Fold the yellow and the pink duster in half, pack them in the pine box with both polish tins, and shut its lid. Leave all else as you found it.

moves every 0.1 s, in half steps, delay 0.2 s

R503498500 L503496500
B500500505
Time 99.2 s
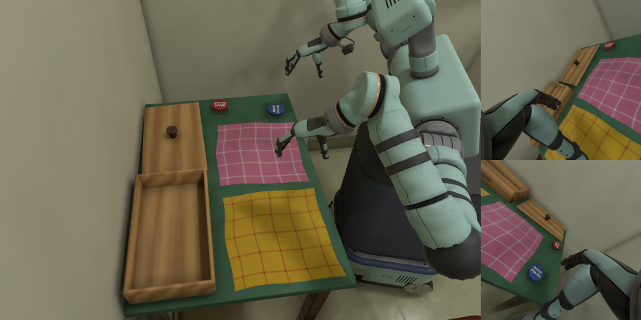C548 R549640465500600500401500517080t513490603i518589604m503589605e584589535 L535631374500600500599500483081t513510603i518411604m503410605e589622313

B500500519
R501496502 B500500536
B500500549
B500500558
B500500562
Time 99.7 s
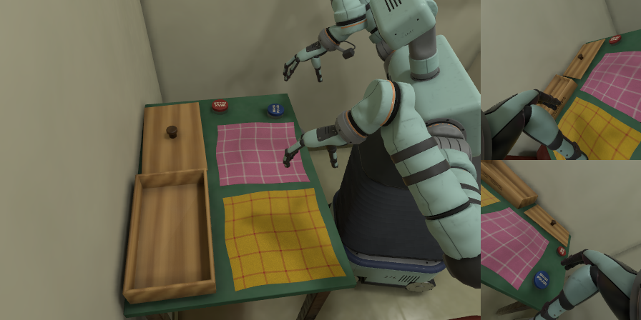C548 R547640456500600500400500509080t513490603i518589604m503589605e578589530 L540630364500600500600500491081t513510603i518411604m503410605e596622308

B500500559
B500500551
B500500537
B500500520
hold
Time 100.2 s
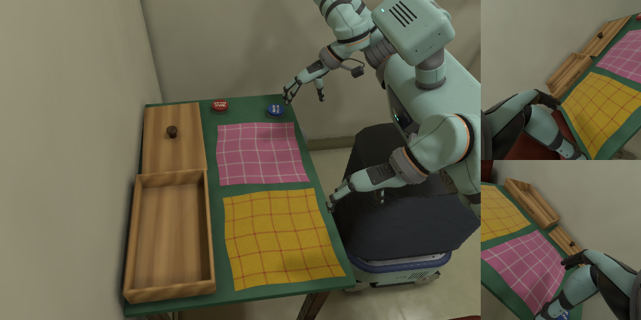C548 R545640430500600500401500487080t513490603i518589604m503589605e557589508 L558631339500600500599500513081t513510603i518411604m503410605e628622297

hold
hold
hold
hold
hold
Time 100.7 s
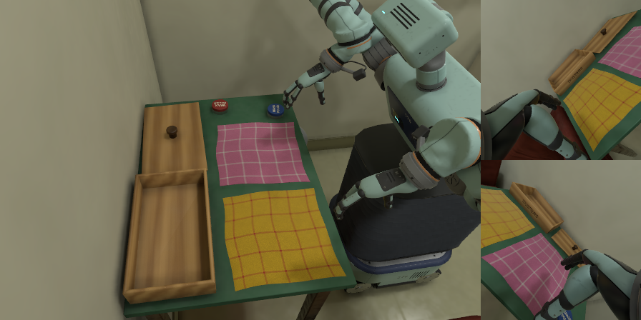C548 R545640429500600500401500486080t513490603i518589604m503589605e556589506 L559630338500600500599500514081t513510603i518411604m503410605e630622296

R504500499497502495500
R511504495490506490500e496506501
R518508487484508484500e496506501
R526512482480512475500e494510502
R532512475474518467500e491514501
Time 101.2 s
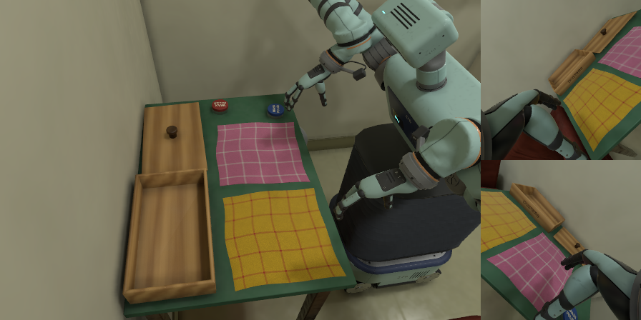C548 R547642427507600493401507489080t513490603i518589604m503589605e556589506 L559630338500600500599500514081t513510603i518411604m503410605e630622296

R539510468468524459500e489516505
R548506464464530449500e489516505
R553500458460538440500e490516507
R554488452459546428500e489520508
R554476448458554417500e486526508
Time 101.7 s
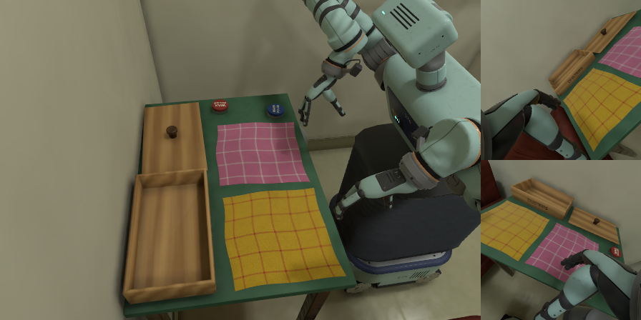C548 R558644417537585463409541504080t513490603i518589604m503590605e554592507 L559630338500600500599500514081t513510603i518411604m503410605e630622296

R547460445460564406500e486526512
R537446445465572395500e485528510
R520434445469578383500e485530510
R496424449473580372500e485532510
R471420455478582361500e485534513
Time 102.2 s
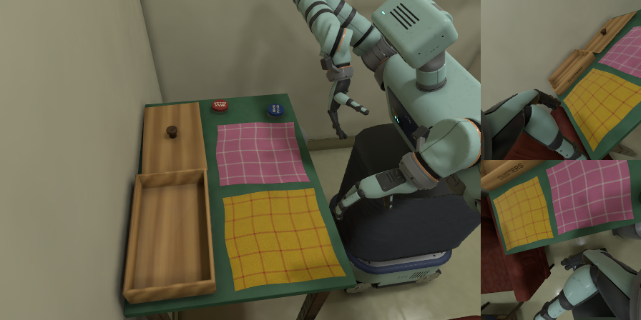C548 R570631398540513409495599512080t513490603i518589604m503590605e551598508 L559630338500600500599500514081t513510603i518411604m503410605e630623296

R445424463481584352500e486534512
R421438475484582342500
R399454488484578338500
R384470501480578336500
R375486517474578342500
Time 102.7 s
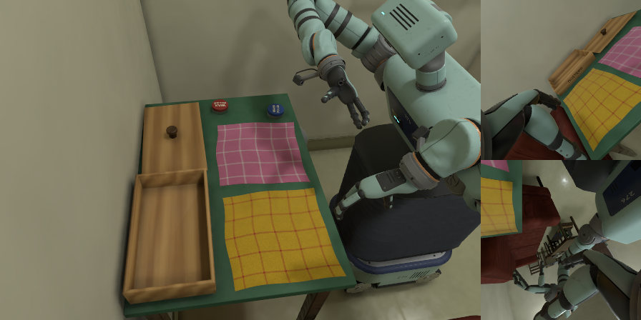C548 R553613389464495407588532465080t513490603i518589604m503590605e549603510 L559631338500600500599500514081t513510603i518411604m503410605e630623296

R372498537473580360500
R377508555473580382500
R393522570477582398500
R413538581484580411500e501512512
R435548588491576421500e499514508
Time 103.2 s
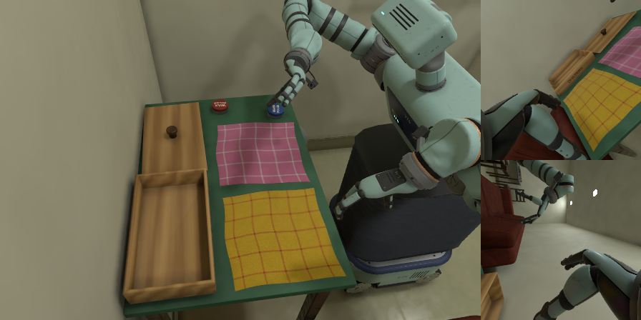C548 R515616401437558448496431428080t513490603i518589604m503590605e548610515 L559630338500600500599500514081t513510603i518411604m503410605e630623296

R456554590497572426500e500510510
R476558591503566434500e501506509
R494552585507558444500e501506509
R509544579510550451500e501504504
R516538572512544458500e500506503
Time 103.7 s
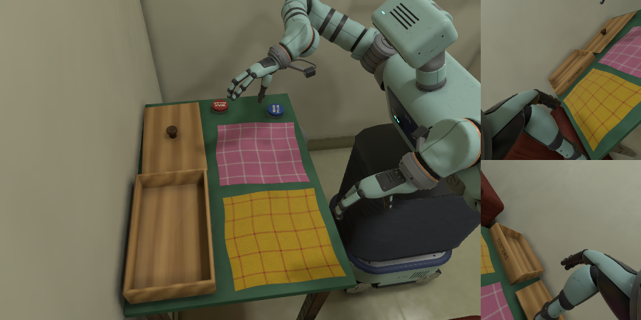C548 R505633425465591479418459460080t513490603i518589604m503590605e549612518 L559630338500600500599500514081t513510603i518411604m503410605e630623296

R518530563513538464500e500504503
R521522554514530471500e499502498
R521516544513522476500e498504501
R515510536510516483500e498506501
R512504528508512487500e498506501
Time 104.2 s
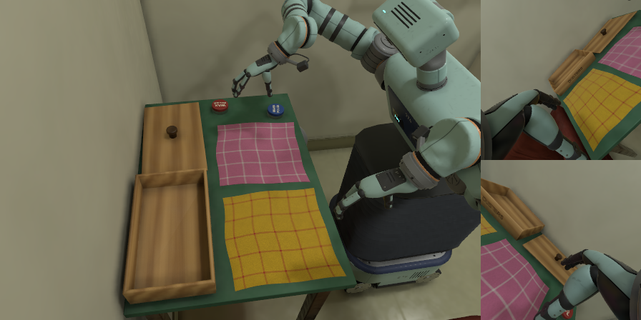C548 R511642442492600495401492487080t513490603i518589604m503590605e550613520 L559630338500600500599500514081t513510603i518411604m503410605e630623296

R511500519506508491500e499502498
hold
hold
R501498502
hold
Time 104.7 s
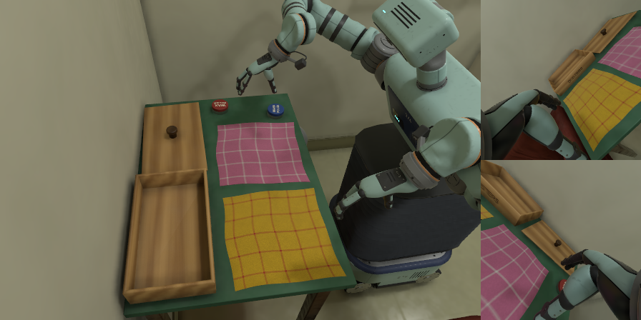C548 R513643446499600500400499493080t513490603i518589604m503590605e550613521 L559630338500600500599500514081t513510603i518411604m503410605e630622296

hold
hold
hold
R504494502
hold
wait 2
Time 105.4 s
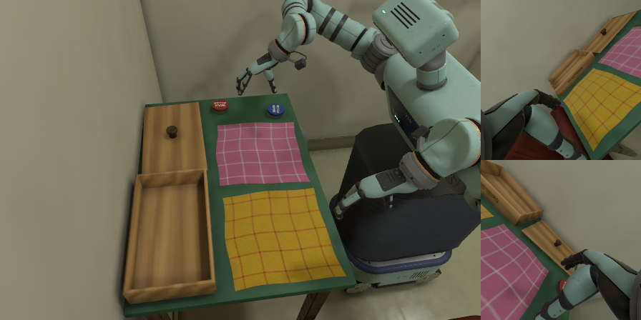C548 R513642446499600500400499493080t513490603i518589604m503590605e550613521 L559630338500600500599500514081t513510603i518411604m503410605e630622296

hold
L500498500503498500500
L497500495506496501500
L491504491508494501500e492518496
L483510490514492502500e482528495
L474516491518492502500e477536494
L468520496520492501500e466538497
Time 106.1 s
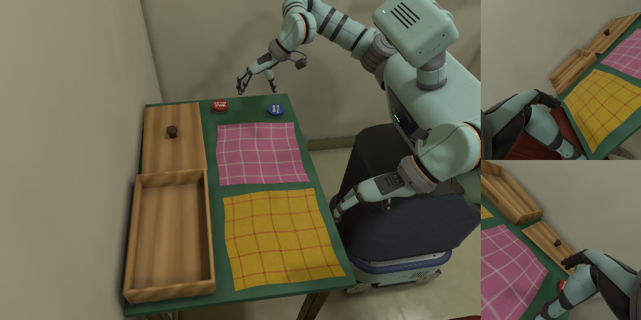C548 R513642446499600500400499493080t513490603i518589604m503590605e550613521 L558631337499600504599500517081t513510603i518411604m503410605e629625296

L457522506522494499500
Re496502498 L448526520522496499500e441546503
L442526536522498499500e420558508
L434526556518502497500e409542517
R504494502500500500500 L433520574512506496500e402526527
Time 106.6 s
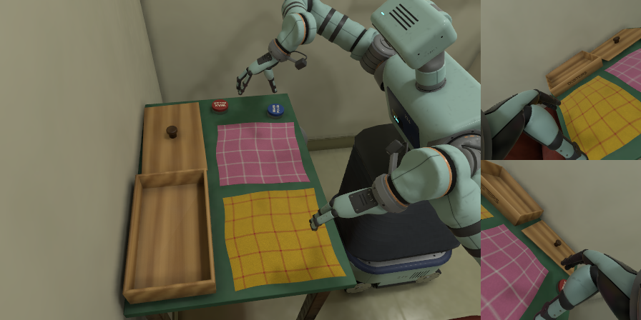C548 R513643446499600500400499493080t513490603i518589604m503590605e550613521 L545639339500597526597494522081t513510603i518411604m503410605e615637296

L434518593508510497500e394516538
R501496502 L437510608502512499500e396498546
L446504614494512499500e399482554
L457498616488512501500e406466561
L466496612483510504500e418456565
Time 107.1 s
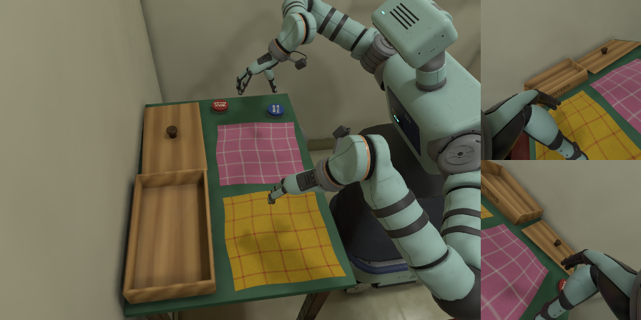C548 R513642446499600500400499493080t513490603i518589604m503590605e550612521 L526644363507595532598488514081t513510603i518411604m503410605e588637307

L473492600480508507500e434448563
L481490584479508508500e448446561
L488490570478506511500e460450558
L490492556481504511500e471454550
L493490539484502509500e480462541
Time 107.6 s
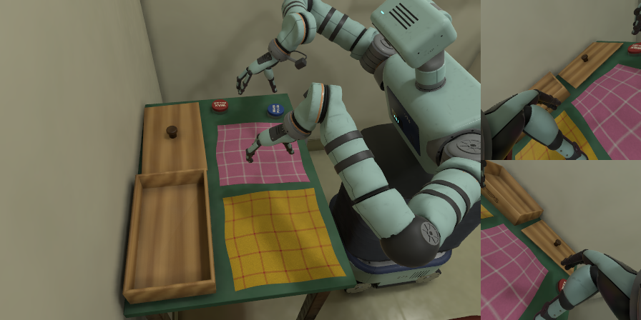C548 R513642446499600500400499493080t513490603i518589604m503590605e550612521 L518644390506599512599493508081t513510603i518411604m503410605e571621324

L496492525487500506500e486476529
L498492514492500506500e491488519
Le494500509
L503496500
hold
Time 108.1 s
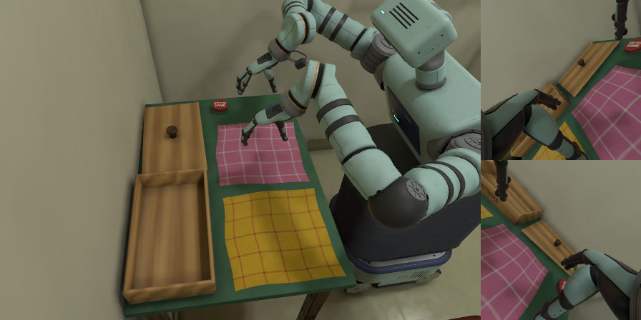C548 R513642446499600500400499493080t513490603i518589604m503590605e550612521 L516643397499600500600501507081t513510603i518411604m503410605e568614331

hold
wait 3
L504494499
hold
L504496499
hold
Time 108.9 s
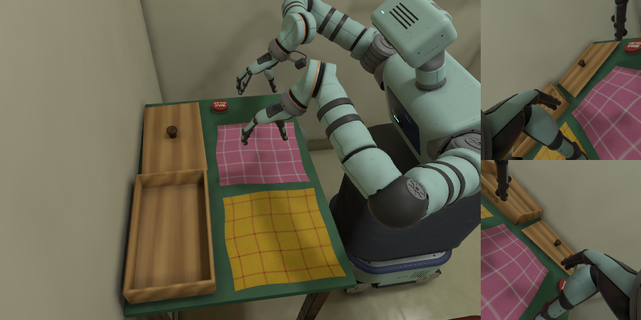C548 R513642446499600500400499493080t513490603i518589604m503590605e550612521 L516642397499600500600501507081t513510603i518411604m503410605e568614331

hold
R503514500 L503514500
R503534500 L503534500
R502558499 L502558499
R502578499 L502578499
R502584499 L502582499
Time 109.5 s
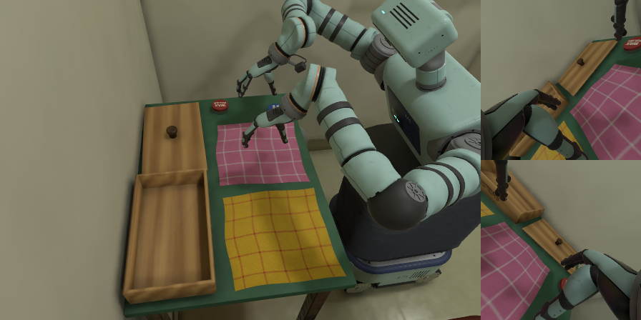C548 R513648446499600500400499493080t513490603i518589604m503590605e549616522 L516648397499600500600501507081t513510603i518411604m503410605e568618330

R502574499 L503574500
R503552500 L503552500
R504530499 L503530500
R504512499 L503512500
hold
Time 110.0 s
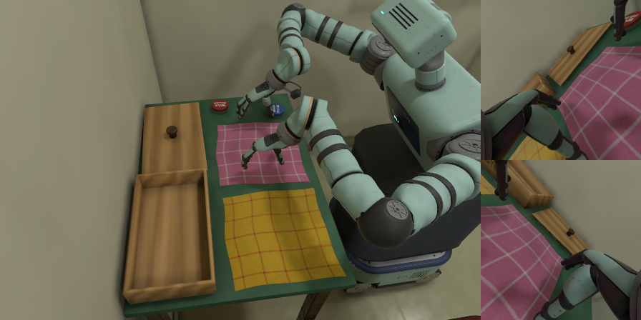C548 R513668446499600500400499493080t513490603i518589604m503590605e548625523 L516667397499600500600501507081t513510603i518411604m503410605e566628328

hold
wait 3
R500496497
hold
hold
hold
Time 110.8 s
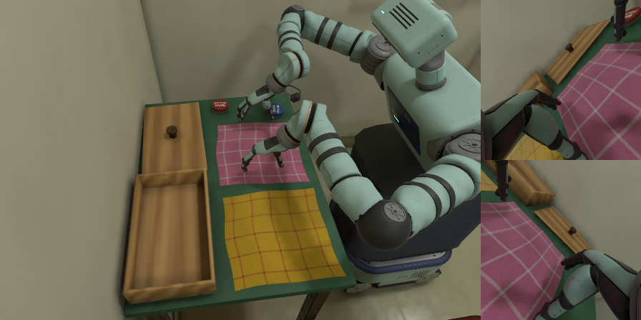C548 R513669446499600500400499493080t513490603i518589604m503590605e547626522 L516669397499600500600501507081t513510603i518411604m503410605e566629328

R503506500e496518498 L503506500
R503518500 L502518499
R502530499 L502530499
R502534499 L503534500
R502528499 L503528500
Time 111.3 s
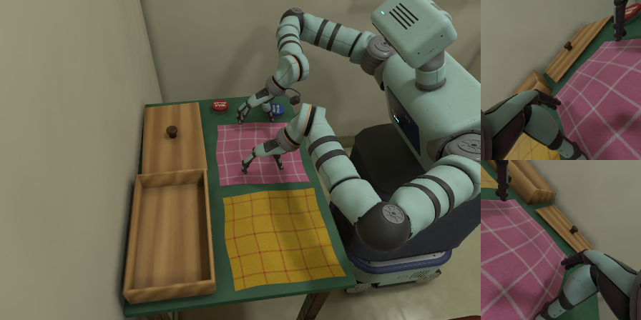C548 R513673446499600500400499493080t513490603i518589604m503590605e547629522 L516673397499600500600501507081t513510603i518411604m503410605e566631328

R503518500 L503516500
R503506500 L503506500
hold
hold
Rt500502501i500498501m500497500 L502500499500500500500t500498501i500502501m500503500
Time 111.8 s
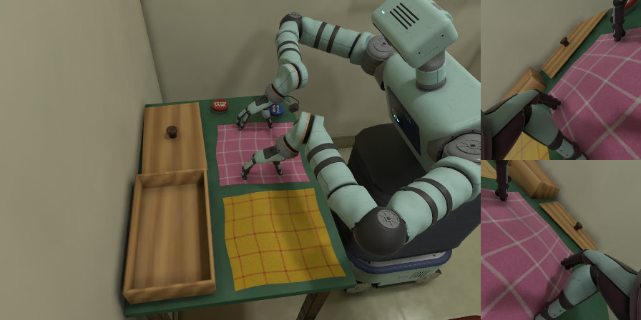C548 R513677446499600500400499493080t513490603i518589604m504590605e547632522 L516677397498600500600502507081t513510603i518411604m503410605e566634328

R502502499t500504501i500495501m500494500 L502502499t500495501i500505501m500506500
Lt500496501
Ri500494500m500493500 L502504499t500495501i500506500m500507500
Rt500509501i500494500m500493501 Lt500490501i500506500m500507501
Ri500494500m500493501 Li500506500m500507501
R500504500t500509501i500494500m500493501 Lt500495501i500507500m500507501
Rt500508501i500494500 Lt500498501i500507500m500502501
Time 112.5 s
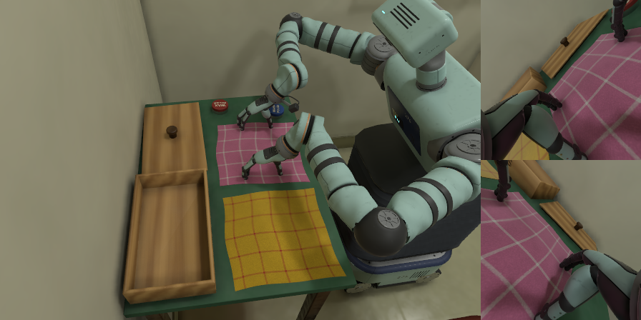C548 R513677446499600500400499493077t512493604i518580605m503586605e546632522 L516677397498600500600502507078t513507604i518419605m503413604e566634328

Rt500503501i500494501m500498501 Li500507501
Ri500494501 Li500507501
R503502500i500494500 Li500506500
R503504500t500503501i500496500 Li500504499
Rt500502500m500499500 L503504500
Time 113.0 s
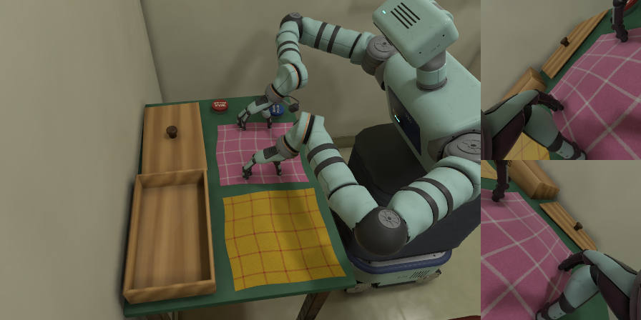C548 R513677446498600500400498493073t512494604i518574606m503586605e546632522 L516677397498600500600502507074t513507604i518426606m503415605e566634328

Ri500495500 Li500505500
L502504499i500506500
hold
Li500505500
Li500505500
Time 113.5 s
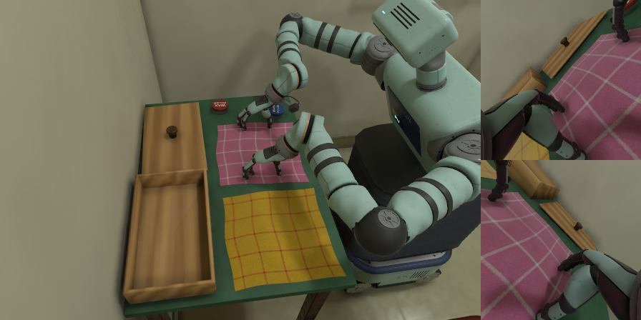C548 R513677446498600500400498493072t512494604i518573605m503585605e546632522 L516677397498600500600502507070t512507604i518434605m503415605e566634328

hold
Ri500495500 Li500504500
Li500504500
hold
R503506500t501514502i500494500m500496501 Li500505500
Rt501525501i500487499m500492500
Rt502534500i500481498m500489501 Li500503500
R500504500t502533498i500483497m500488500 Lt500488502i500507499m500504500
Rt502532497i500488498m500489500 Lt501477502i499514497m500508500
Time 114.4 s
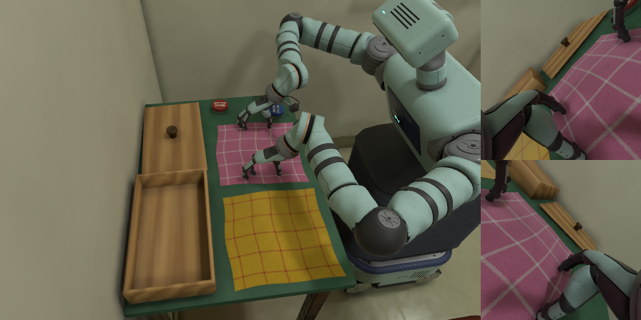C548 R513677446499600500400499493064t512498604i518566605m504583605e547632522 L516677397498600500600502507068t513507604i518437606m503415605e566634328

Rt502527495i500492498m500490499 Lt501468501i499519495m500511500
Rt502527492i499489497m500487498 Lt501469499i499515495m500510500
R497504500t502521493i499488497m500486498 Lt502471498i500509497m500508500
Ri500490497m500486498 Lt502474497m500506500
R503504500t501510497i500490498m500488499 Lt502476496i500504500m500506500
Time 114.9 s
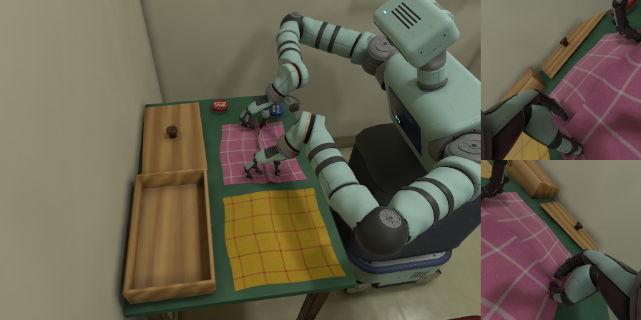C548 R513677446499600500400499493016t514530602i517548602m504570604e546632522 L517677397499600500600501507045t512496606i517454601m503424605e566634328

Rt501511496i500489497m500490499 L498504497t502477495i500505499m500507499
Rt501513495i499488496m500492499 L499502498t503473492i499512498m500514498
R503506500t502514494i499486495m500491499 L500502500t502481493i499512497m500514498
Rt502515494 Lt501485494i498513497m500513498
Ri497486494m500492498 Lt502483493i496513495m500508498
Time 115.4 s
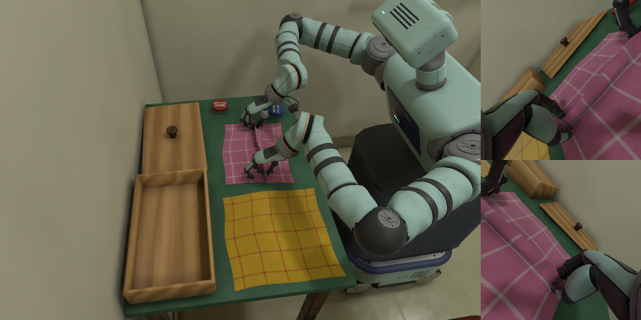C548 R512677446498600500400498493005t514533601i518545603m504558604e546632522 L516677397499600500600501507012t514473603i519461601m504435604e566634328

Rt502515494i494488495 Lt503482493i496515493m500506499
Rt503515493i494486494m500494498 Lt504481493i497516492m500505500
Ri498484493m500496499 L500502497t505480492i497516491m500505500
R500500507t506516493i499483492 L500496497t505478492m500505500
R502492506m501496499 L500486497t505477491m500505499
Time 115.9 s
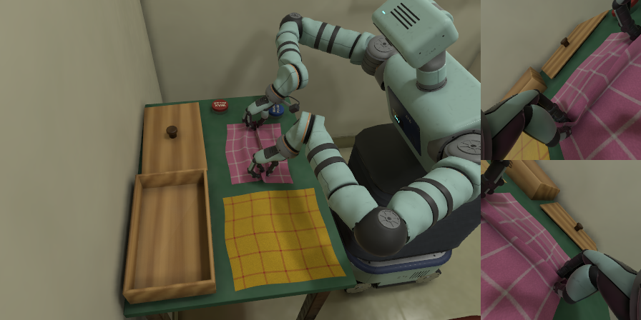C548 R513677445498600499400498493000t509536601i517543604m503551603e546632522 L516677397498600500600502507004t511472603i518463604m504447602e566634328

R502474506t506518492i498482492 L501472494m500504499
R503456508m500495499 L504458492t505477490m500504499
R503456508m500495499 L506460491
R501468509t506519491i497482491 L503470490
R500482507t506520491i497481491m501495498 L500484493t505477490
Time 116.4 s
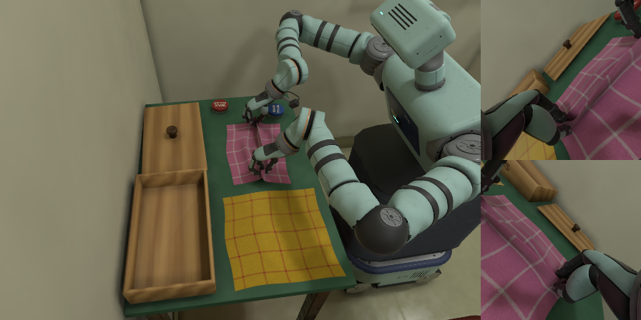C548 R513671446499600499400499493000t510535602i518542605m503549603e547628523 L516671397499600500600501507001t511471603i518462604m504453602e567630327

Lm500502499
hold
R501496504t506521491i496480490m500494498
Rt506521490 L503496493
R500486503i496479489 L501486494
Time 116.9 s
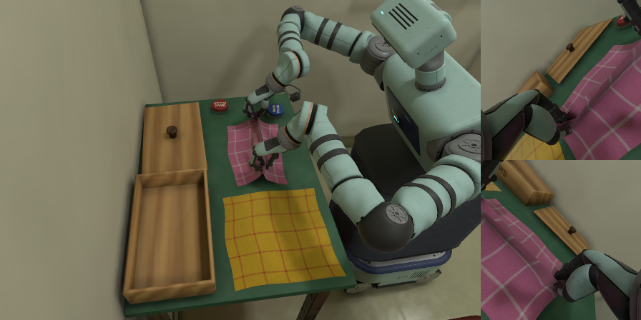C548 R513669447499600500400499493000t510535602i519543606m504549604e548627523 L516669396499600500600501507001t511470603i518461604m503453602e567629327

R498470504t506521490m501493498 L498470494
R495446503500500503500 L497448495500500503500
R493424500501500504500 L493424497499500506500
R488414501501500504500t506522490m500493497 L489414498
R483414500501500504500 L483414497498502504500
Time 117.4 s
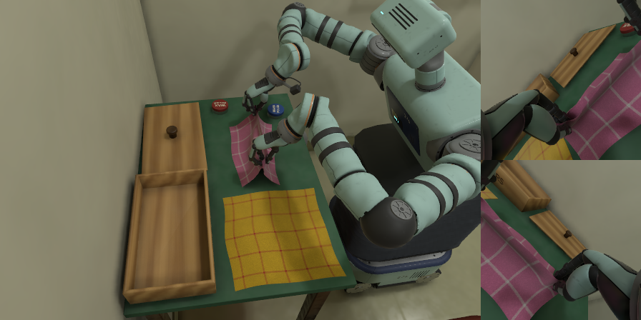C548 R511658446497600499400497493000t509536602i519542606m504549605e548621522 L515658396497600500600503507000t511470603i518461604m503453602e567623328

R464428498501500504500 L466428497499502506500
R446446496501500504500 L445446495499500506500
R432462494499500506500 L431462492
R426472496499500506500 L427472493499500506500
R440490498499500506500 L441492495
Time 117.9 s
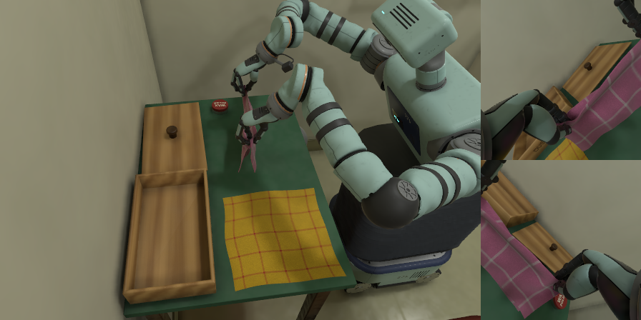C548 R499641445494600499400494493000t509537603i519542606m503549605e547616517 L503641396494600500600506507000t511470603i518461604m503453602e565617334

R464514498500500507500 L465514495499500506500
R490534500m501492496 L490534497500500507500
R513548501499500506500 L512550499500500507500
R531554503499500506500 L533554501499500506500
R548552505500500507500 L547552501499500506500t505477490
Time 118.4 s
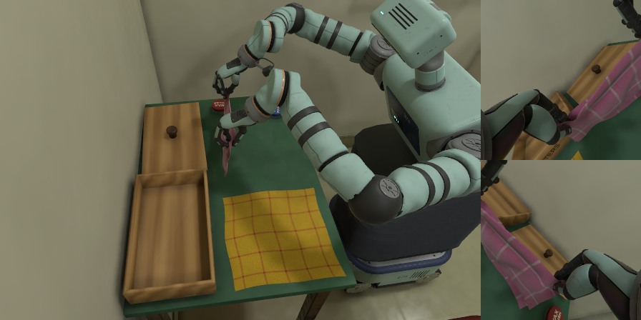C548 R491648445490599499401490493000t509537603i519542606m503549605e545622516 L495648396489599500599511507000t511470603i518461604m503453602e563623336

R555550505500500507500 L556550502499500506500
R559550505499500506500 L560550502499500506500
R558550506501500504500 L558550503499500506500
R558550506501500504500 L557550501501500504500
R557548504501500504500 L557550501501500504500
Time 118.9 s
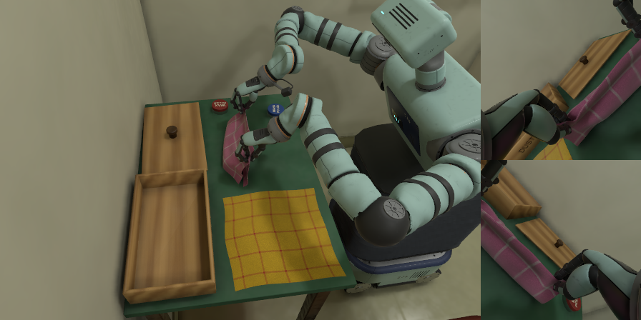C548 R504661445484599499402484493000t509537603i519542606m503549605e547626521 L507661396484599499598516506000t511470603i518461604m503453602e566628330

R557548504501500504500 L556548502498500504500
R547538504500500503500 L546540502498500504500
R534526503500500503500 L533528501
R520514503 L520514501500500500500
R508504501
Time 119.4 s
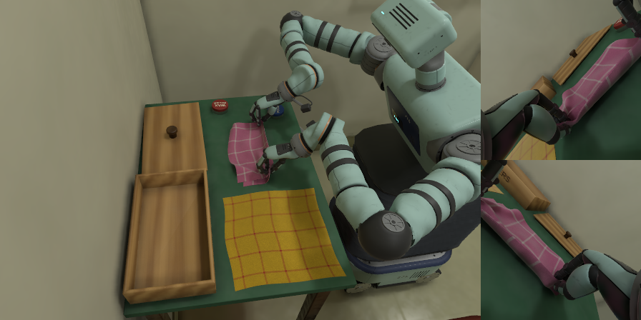C548 R517674446479598498402479493000t509537603i519542606m503549605e547631524 L520674397479598499598521506000t511470603i518461604m503453602e568634326

hold
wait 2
Lt503484494i497516491m500499502
Lt498515502m500490503
Lm500491502
Lt499513501m500491501
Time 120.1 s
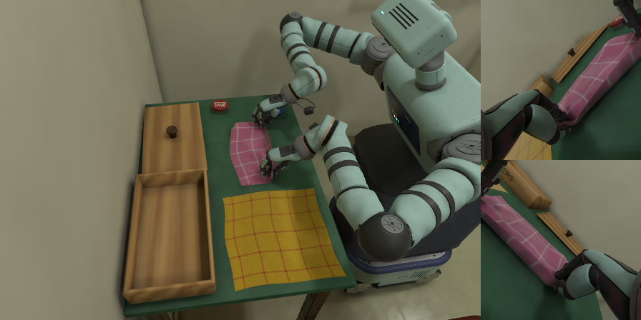C548 R519675446479598498402479493000t509537603i519542606m503549605e547632523 L522675397479598499598521506003t510472604i518462604m503451604e568635326

Lm500491501
Lt500500499m500491501
L503496500t500498499m500491500
Lm500491500
hold
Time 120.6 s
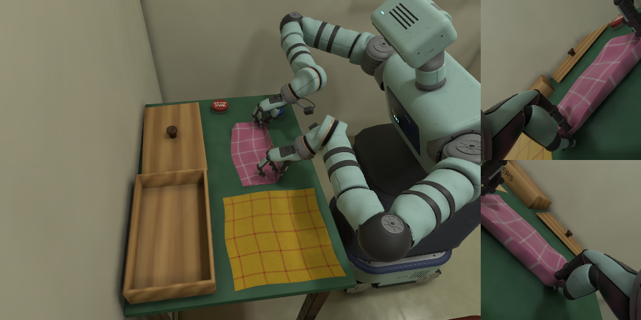C548 R519675446479598499402479493000t509537603i519542606m503549605e547632523 L522675397479598499598521506018t509486604i516475597m503436606e568635326

hold
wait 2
Rt504505498i496481491m500507501
Rt501485502m501507500
Rt501485502m501508500
Rt501485501m500509500
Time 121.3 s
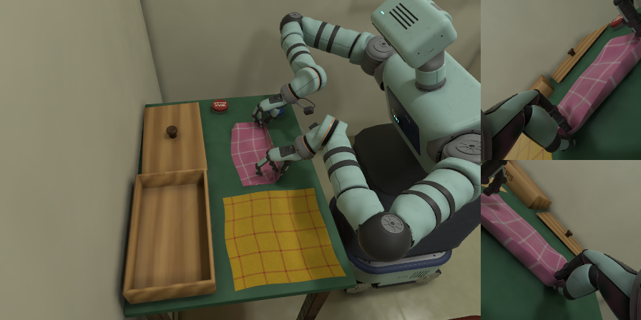C548 R519675446479598499402479493000t509537603i519542606m503550605e547632523 L522675397479598499598521506021t509486604i516475597m503430606e568635326

Rt502491500m500509500 Li500501499
Rm500510501
Rm500509500
hold
hold
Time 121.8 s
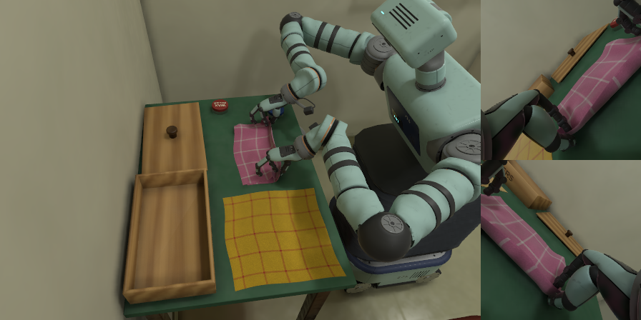C548 R519675446479598499402479493017t507515604i515526598m504565605e547632523 L522675397479598499598521506021t509486604i516475597m503430606e568635326

hold
hold
R506492501500500497500t505505500i502511504m500490500 L504492499t504496501i502488506m500509500
R507484500499500496500t506500500i502540507m500495500 L507484500500500497500t504502501i502458509m500503500
R507472500500500493500t507493500i501556502m500503500 L508472501501500492500t504509500i501438501m500496499
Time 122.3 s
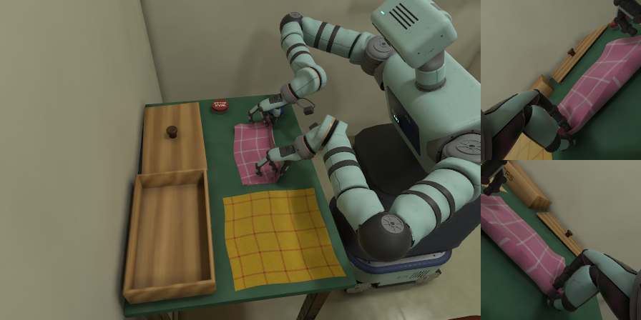C548 R519675447480598499402480493019t509516604i516527598m504568605e547632524 L522675397479598499598521506020t510485604i516473598m503432606e568634325

R507460500502500489500t502485500i500540502m500512500 L508460501501500487500t501515500i501459502m500487500
R507448500501500484500t500482500i500525500m500517500 L506448501500500486500t500518500i499475499m500483500
R503442500501500484500t498481499i500514501m500518500 L502442499501500484500t499518498i500489501m500482500
R500452500501500487500t499485499i500511501m500515500 L500452500501500487500
R499468498500500493500i500507500 L500468500500500493500i500496499
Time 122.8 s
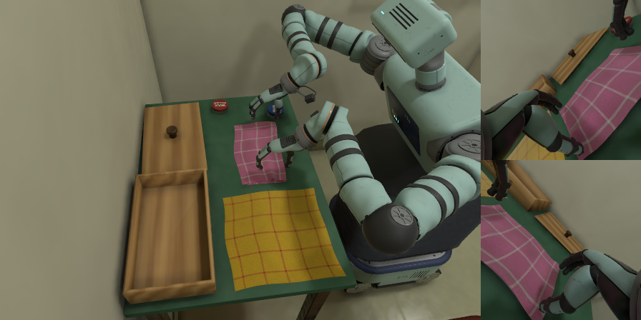C548 R520664447491600499401491493070t513499604i518583605m504581605e549623524 L524664397491600499599509506075t513504605i518415605m503417606e569625326

R500482500500500497500 L500482500500500497500i500499500
Li500499500
L503496500500500500500t500501500
hold
hold
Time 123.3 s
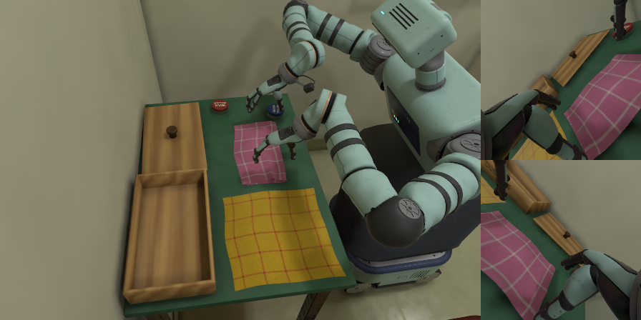C548 R520660447495600500400495493080t513490603i517588605m503590605e549621524 L523660397495600500600505506081t512510603i518411604m503411605e569623327

R503498480 L503496483
R503498459 L504496461
R502496433500500497500 L505498431502498499500
R503498410500498497500 L505500411500498497500
R503498397 L506500401500498497500
R505498396500498500500 L505498399
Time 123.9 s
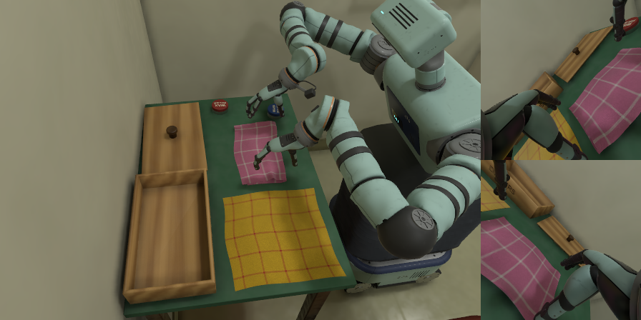C548 R520660436496600500400496493080t513490603i517588605m503590605e543620509 L524660386495600500600505507081t512511603i518411604m503411605e578624316

R503498397499498498500 L505498399499498498500
R502498398497498500500e489518398 L505498399
R503500397497496500500 L505498399499498498500
R503500397 L505498399500496497500
R503500400 L506500401
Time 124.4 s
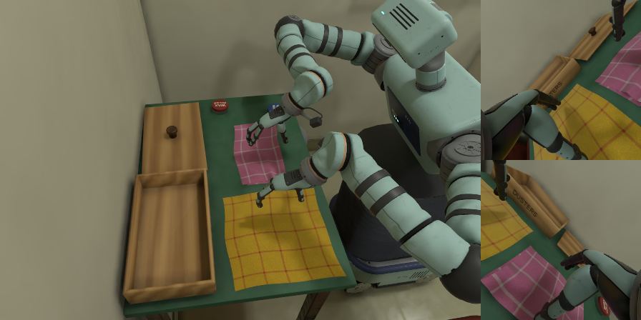C548 R520660409498600501400498492080t513490603i517588605m503590605e539619486 L524661361497600500600503508081t512511603i518411604m503411605e595625304

R502506406497498500500 L505504406499498498500
R501518421 L504516422
R501530438 L502528440
R500528461 L502528462
R501520480 L502520479
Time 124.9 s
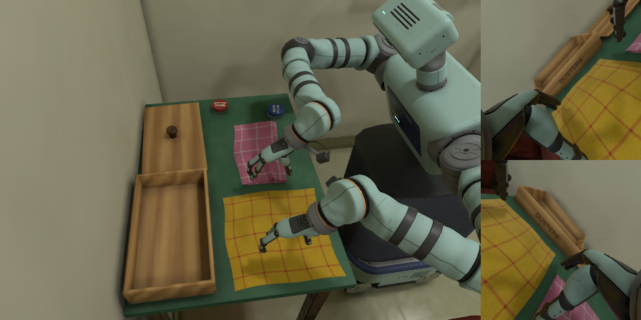C548 R520664381500600501401500490080t513490603i517588605m503590605e543624457 L525664332499600500599501510081t512511603i518411604m503411605e615622298

R503510493 L503508493
L503500500
hold
hold
hold
